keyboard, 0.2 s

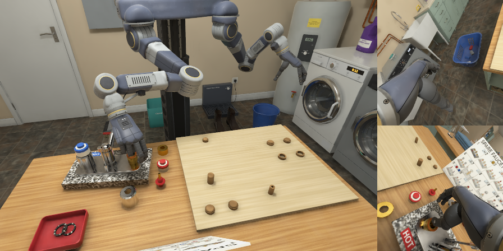R -179 445 512, 0 100 0, 62 0 -78, 43, tips 15 18 125, 24 76 126, 6 76 126, -10 41 64, -21 39 58. L 482 370 952, 0 100 0, -89 0 46, 96, tips 15 12 123, 21 -106 124, 4 -106 125, -13 -107 122, -28 -104 102. Base. Camera 539, -1 55 84, 100 2 0

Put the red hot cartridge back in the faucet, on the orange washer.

R> d32 f2 s24 ring 0 0 1 little -1 0 1
